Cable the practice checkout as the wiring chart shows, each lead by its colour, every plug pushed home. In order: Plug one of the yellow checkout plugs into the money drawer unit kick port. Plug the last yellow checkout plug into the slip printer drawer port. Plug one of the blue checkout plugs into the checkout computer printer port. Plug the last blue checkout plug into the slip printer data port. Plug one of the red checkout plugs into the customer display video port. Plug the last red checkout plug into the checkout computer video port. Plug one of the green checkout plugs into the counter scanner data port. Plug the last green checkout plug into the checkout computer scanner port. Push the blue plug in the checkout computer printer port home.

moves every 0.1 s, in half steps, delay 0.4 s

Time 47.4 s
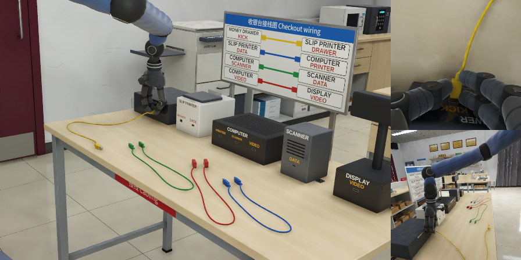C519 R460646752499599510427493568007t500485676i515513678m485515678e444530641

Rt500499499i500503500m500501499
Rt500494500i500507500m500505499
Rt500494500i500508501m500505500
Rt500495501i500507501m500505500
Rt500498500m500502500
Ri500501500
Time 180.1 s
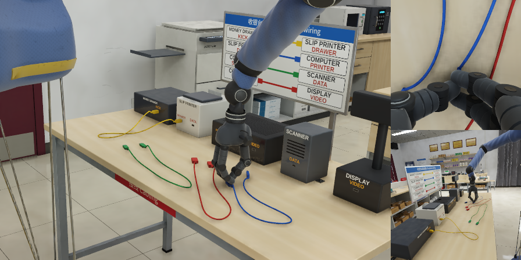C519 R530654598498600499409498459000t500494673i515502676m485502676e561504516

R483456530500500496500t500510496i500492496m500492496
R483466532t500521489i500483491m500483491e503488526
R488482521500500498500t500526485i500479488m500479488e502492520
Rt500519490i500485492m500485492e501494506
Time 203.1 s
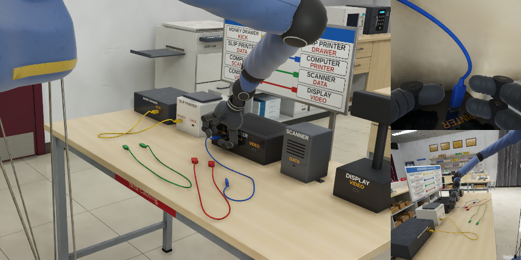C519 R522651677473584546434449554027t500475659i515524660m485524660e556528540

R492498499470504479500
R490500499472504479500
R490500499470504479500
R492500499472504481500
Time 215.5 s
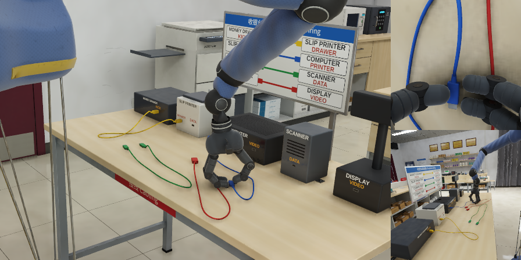C519 R531659597520598502402520493013t500481658i515517660m485517660e560513518

R506506499499500512500t500495505
R500510500499500508500
Rt500501500
Rt500502498m500501501
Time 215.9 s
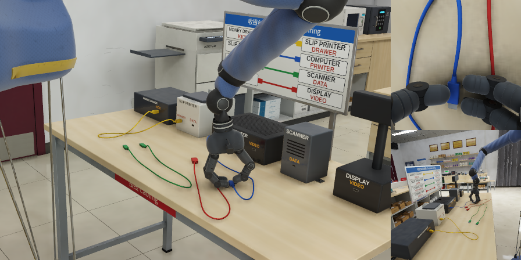C519 R531659597517598501402518493013t500482658i515517660m485517660e560512517

Rt500503498
R498502500t500502497
Rt500502498
Ri500502502m500502502
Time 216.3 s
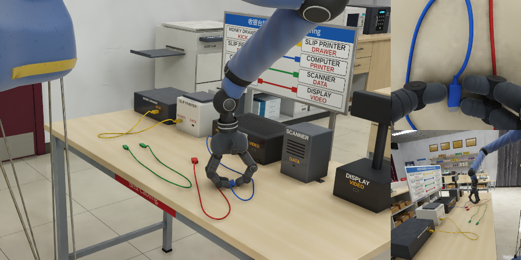C519 R532660597513599501401513492017t500478661i515517659m485517659e560512516

hold
hold
Rm500502502
Ri500496501m500501501
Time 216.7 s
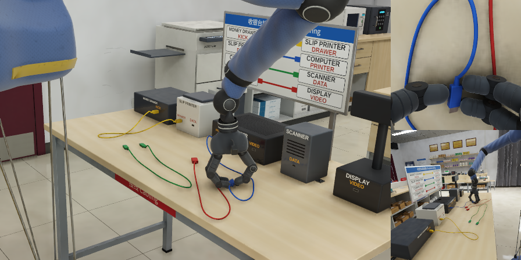C519 R532660597512599501401512492014t500480659i515517659m485516659e560512516

hold
Ri500500501m500500501
Rt500504498i500499499m500498499
hold
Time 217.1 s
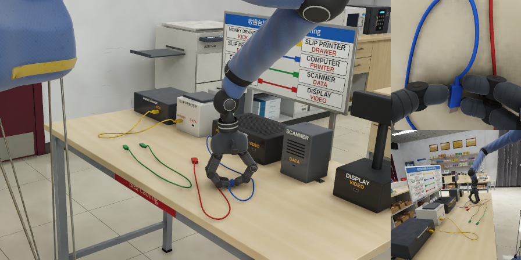C519 R532660597512599501401512492014t500481659i515517659m485517660e560512515

hold
Rt500503499
hold
hold
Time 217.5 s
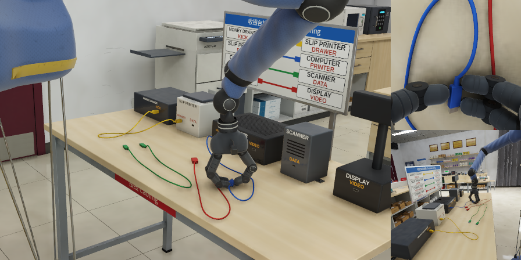C519 R531660597512599501401512492013t500481658i515516659m485516659e560512516

R500502500499500512500
R502502500498500524500
R500502500500500520500
R498504500
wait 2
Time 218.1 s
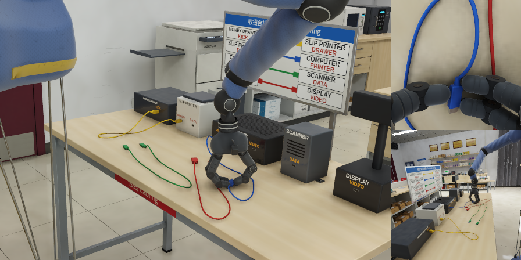C519 R532660597509600500401509492012t500482658i515516659m485516659e560512515

R498486500
R498470500
R498454500
R496448500t500502499i500498499m500498499e503472492
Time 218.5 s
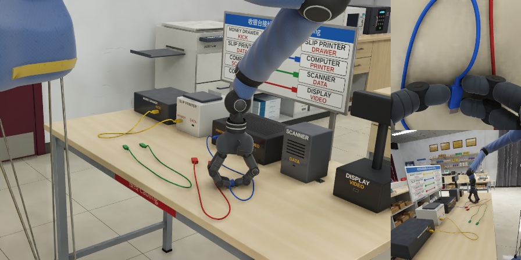C519 R532661597500600500400500492012t500482658i515516659m485516659e560511513

R496462500i500497499e502478498
Rt500503499m500497499e500494500
hold
Rt500504499i500496499m500496499
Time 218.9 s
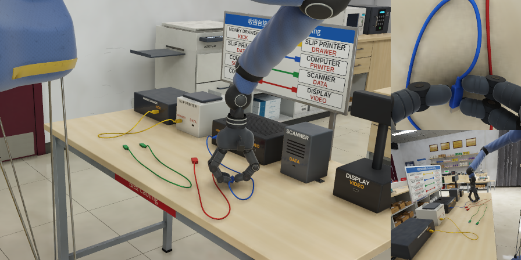C519 R532656597500600501400500492011t500483658i515516659m485516659e560509511

Rt500504498
R499490506t500505498i500495498m500495498
R506472521500502502500i500494497m500494497
R517450536500506504500t500506498
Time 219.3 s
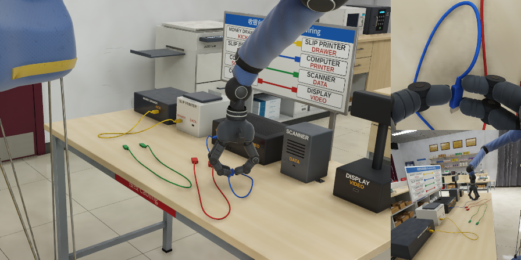C519 R532651597500600500400500492010t500484657i515516660m485516659e560506510

R525432553501514510500t500506497i500493497m500493497
R528422565502518516500
R523420575502522520500t500507497i500492496m500492496
R512426584504522520500e505478531
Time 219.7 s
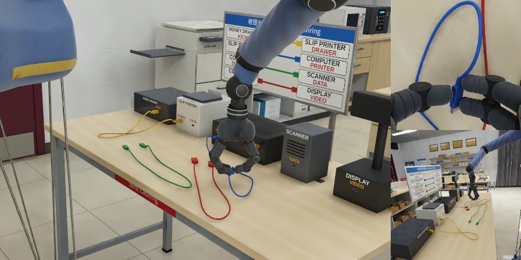C519 R532649599500600500400500493009t500485657i515516660m485515660e561505511

R493440594506522519500e505486547
R476456598506522519500t500507497i500491495m500491495
R460474601506522519500
R452484598508522519500
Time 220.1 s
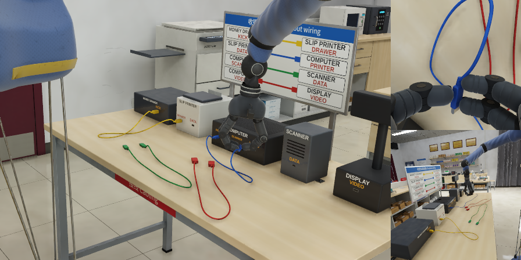C519 R538634612489599503401489505007t500486656i515515661m485515660e562500514

R446492597508522519500t500508497i500490495m500490495e497528548
R444496595510522517500e496532542
R441500595512522517500e494536538
R437502594512522517500t500505498i500491495m500491495
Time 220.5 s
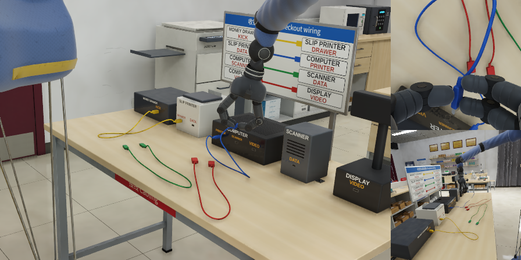C519 R534625633477597509405475521007t500487656i515516661m485515661e562499525

R433508590512524517500t500503500i500493496m500493496
R431514588515524515500t500501501i500495497m500495497
R429516586515522515500t500500502i500496498m500496498e487556527
R432518584515522514500e486556525
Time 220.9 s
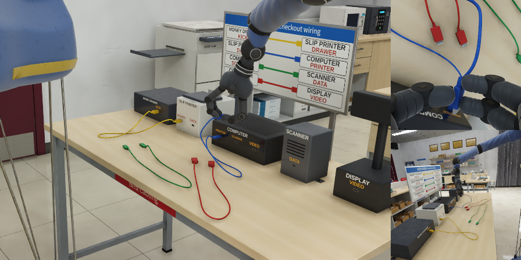C519 R522624654467592520414462534006t500488655i515516661m485515661e562505535

R431518586517524514500e482564522
R432526584517524514500t500503499i500495497m500495497e478572520
R438540582519524514500e474578522
R450556576519524512500
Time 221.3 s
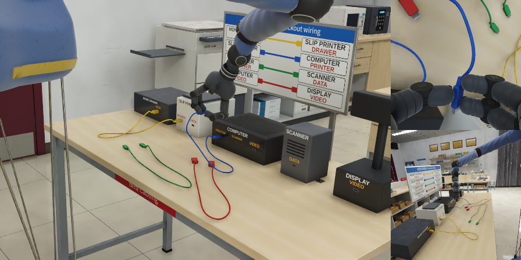C519 R508627673460586533426449543007t500486657i515516661m485515661e559515544

R470568557517522510500t500504498i500494497m500494497
R484572541515518508500
R497564526512512505500t500505497i500493496m500493496
R501546514506508503500
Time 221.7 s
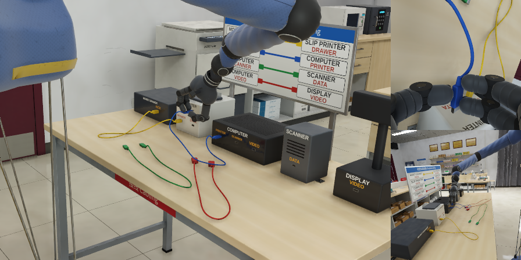C519 R494633692458577548439437549008t500485658i515516661m485515661e555529551

R500524504
R500506500502502498500t500506498i500492496m500492496
hold
hold
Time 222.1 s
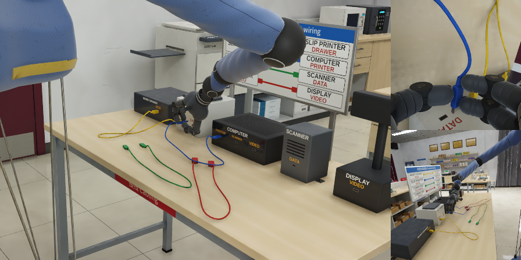C519 R490647703460570560450429549007t500486657i515515661m485515661e549544553

R498502484489500491500t500507497i500491495m500491495
R497504470477500484500e509466527
R495504465474500481500e511460535
R497506466474500481500t500505498i500492495m500492495e506464541
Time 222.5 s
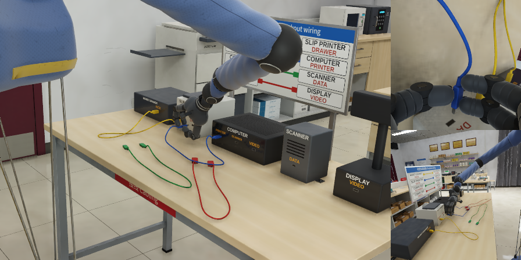C519 R491650703461569561451428549007t500487656i515515661m485515661e547547553

R495508465472500479500t500503500i500494497m500494497
R495510467470500479500t500501501i500496497m500496497
R493516473472500481500
R490524481473500483500
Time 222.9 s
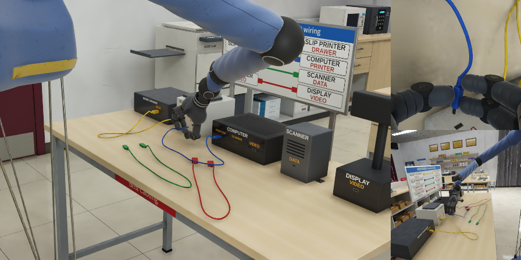C519 R491651698467579552445439557006t500487656i515515661m485515661e549542556

R491526489481500488500
R492522495
R496512496t500503499i500494497m500494497
R496504498
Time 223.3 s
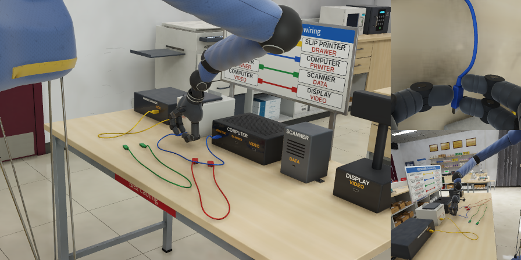C519 R491654691479591537438459567008t500486657i515516661m485515661e549536566

Rt500504499
hold
Rt500505498i500493496m500493496
hold
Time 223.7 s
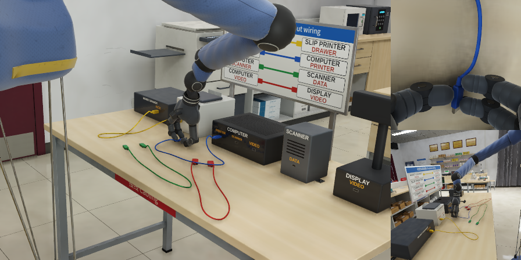C519 R490659689484594529437467570007t500486657i515516661m485516661e546537572

hold
Rt500505498i500491495m500491495
R494502499498500500500i500492495
R496500500487500493500t500501500i500496497m500496497
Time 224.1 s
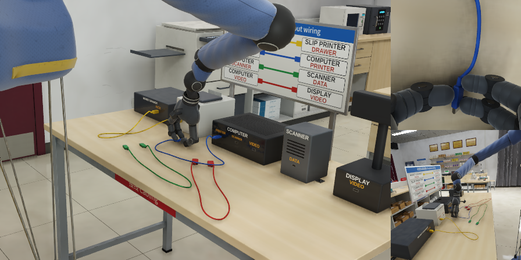C519 R490659689484595528436468570007t500487657i515516661m485516661e546536573

R498500500473498485500t500494502i500502498m500502498e476474586
R500498500466498483500t500490503i500506499m500506499
R500498498466500481500t500491502i500506499m500507499
R500496500475500484500i500505500
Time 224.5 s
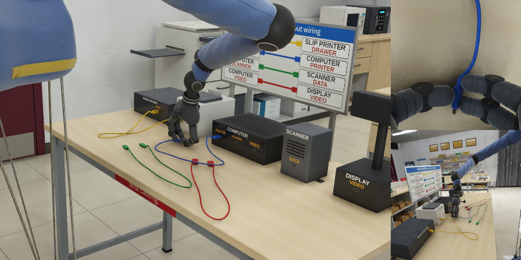C519 R490659689484595528436469570006t500487656i515515661m485515661e546536574

R498496500485500488500i500502500m500502500
R498496498491500493500
hold
hold
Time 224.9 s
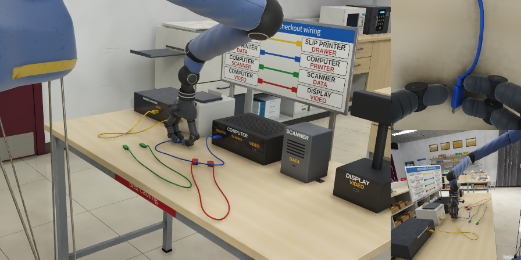C519 R491660688495600507433491574019t500479658i515520660m485520660e540532592

Rt500501500
hold
hold
hold
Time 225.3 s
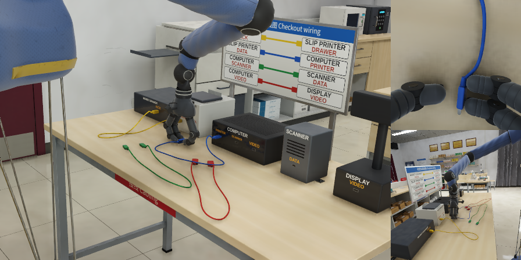C519 R491659688500600500433500574023t500476658i515522660m485522660e536530599

R498494500
R494476503
R487458513
R466464535500502500500
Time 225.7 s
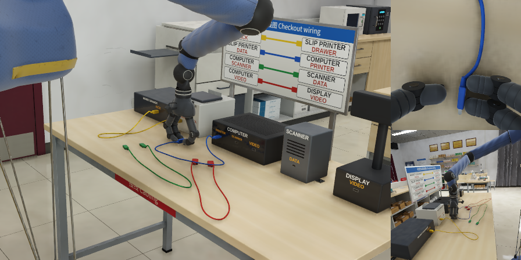C519 R491659688500600500433500574022t500477658i515522660m485522660e536530600

R448486555e460500558
R444506557500502500500e454508562
R457516546500502498500
R476526524
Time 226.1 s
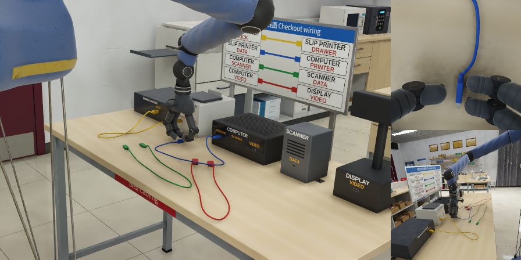C519 R490655689500600500433500574022t500477658i515522660m485522660e536528601

R491526507
R498522498
R498514500
R496506500500502500500
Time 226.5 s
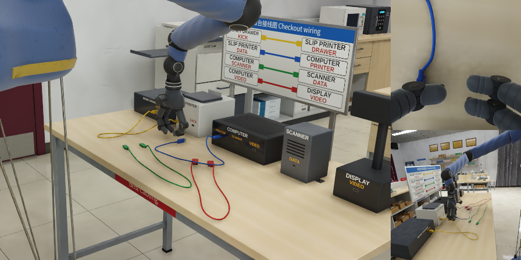C519 R480656700500600500434500575022t500477658i515522660m485522660e528529612

hold
R496502500500500500500m500500501
Rt500499501
R498500500i500501501
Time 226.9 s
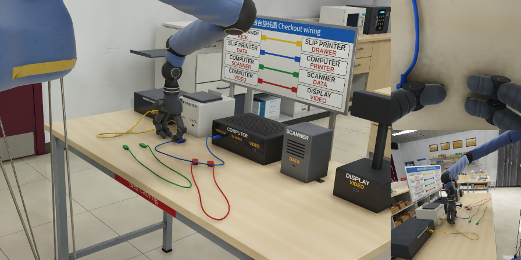C519 R480660701500600500435500576022t500477658i515521660m485521660e526532613

R498494498506500505500m500501501
R501488494511500509500
R507486489513500511500
R512488485513500511500
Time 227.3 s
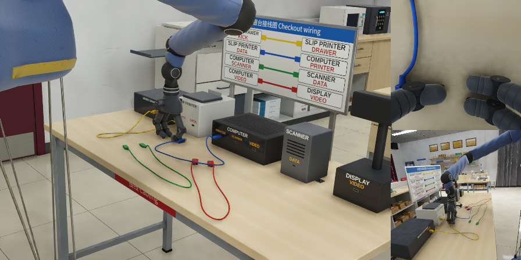C519 R480661701500600500435500576022t500477658i515521659m485521660e526532613

R510492485509500507500
R510494485506500505500
R507498487
R511498487
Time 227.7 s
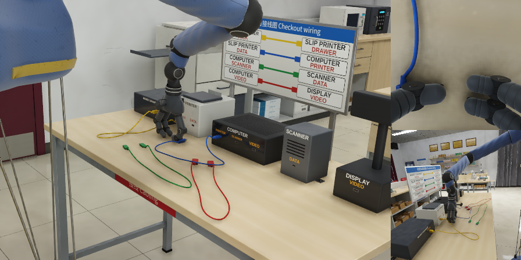C519 R480659700495600506435492576023t500477659i515522660m485522660e531533606

R510498485498500500500
R510498485496500498500
R507498487496500496500
R509498487495500493500
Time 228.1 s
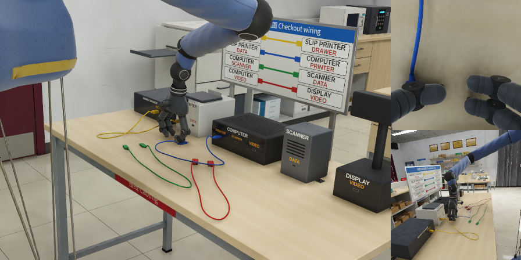C519 R483658698492599511436486575023t500477659i515522660m485522660e536533598

R509500487493500493500
R507500489493500493500t500499500e492490519
R507500489493500493500
R509502489493500493500
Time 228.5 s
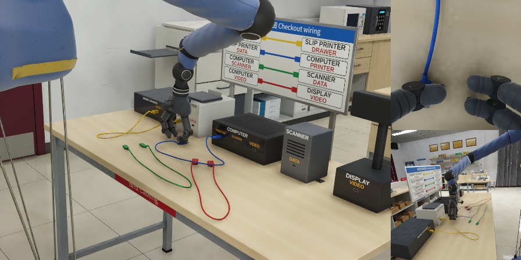C519 R485658695493599509436489576022t500477658i515522660m485522660e537533597

R507504489492500495500
R505502490t500499501
R500502496498500498500
Rt500498503
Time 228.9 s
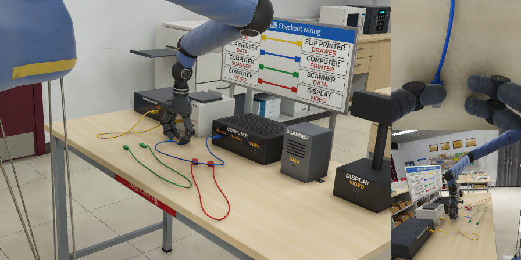C519 R488658692498600504435496576022t500477658i515522660m485522660e536531600

hold
hold
Rt500497503
hold
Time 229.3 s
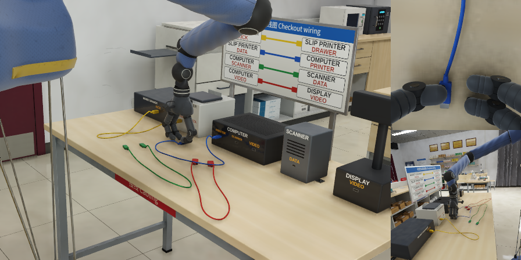C519 R489659690500600500435500576021t500478657i515522660m485522660e535530601

R498502498
R503504494t500496503
R507506491498500498500
R507506489494500495500
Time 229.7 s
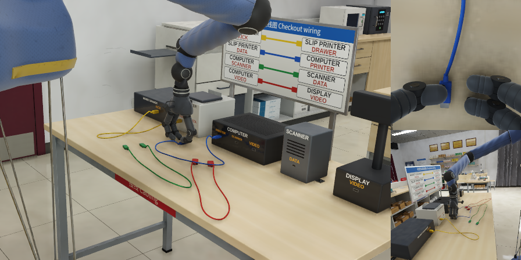C519 R489659690500600500435500576021t500478658i515522660m485522660e535530602

R503508490491500493500t500495504
R498508496491500493500
R494508501493500493500t500495505
R491504507491500491500t500500499e469488549
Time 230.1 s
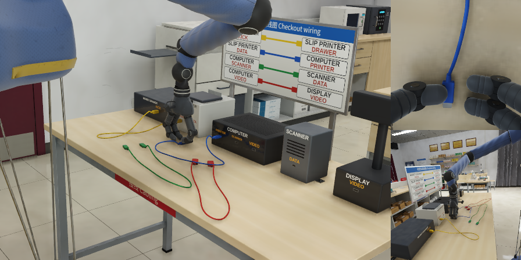C519 R490659689501600499435501576021t500479657i515522660m485522660e535530602

R491502507491500491500t500502498e469484549
Rt500503497e479492532
R494502501
Ri500503502m500504502
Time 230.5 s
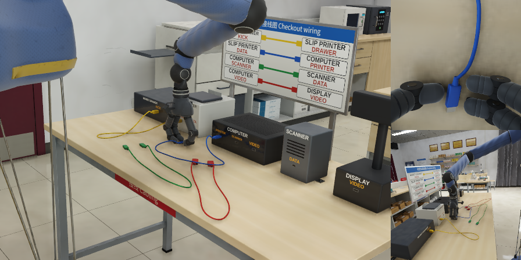C519 R491660688506600494435509576025t500474661i515521660m485521660e532530607

Ri500504502
hold
Ri500504503m500505503
Ri500505503
